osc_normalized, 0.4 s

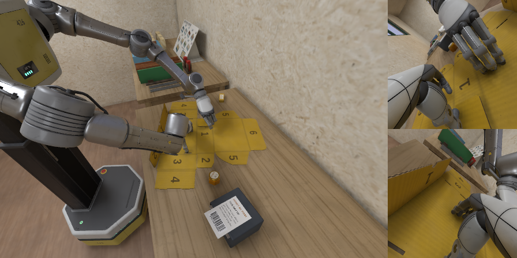R 646 -55 14, 11 5 -99, 2 100 5, 104, tips 9 -11 132, 25 108 136, 7 113 135, -11 113 131. L 765 36 20, 27 -11 -96, -23 96 -17, 21, tips 15 -25 122, 17 -77 124, 6 -47 80, -11 -43 72. Base. Camera 718 -643 614, -4 74 -67, 100 0 -6

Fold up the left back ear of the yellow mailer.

[0.000, -0.002, 0.000, 0.000, 0.000, 0.000, -0.75, 0.000, 0.000, 0.000, 0.000, 0.000, 0.000, 0.000, 0.000, 0.000, 0.000, 0.000, 0.000, 0.007, 0.107, 0.134, 0.000, 0.000, 0.000, 0.58, 0.000, 0.000, 0.000, 0.000, 0.000, 0.000, 0.000, 0.000, 0.000, 0.000, 0.000, 0.000, 0.000, 0.000, 0.000]
